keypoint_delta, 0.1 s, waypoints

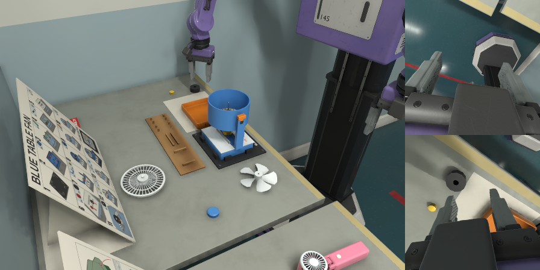R -7 594 1130, 0 100 -1, 94 -1 -34, 55. L 425 460 583, 0 100 0, -64 0 77, 94. Base. Camera 668, 0 61 79, 100 0 0

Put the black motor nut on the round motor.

R479513521507500519491500488 L500500500500499500499499499 B500500500
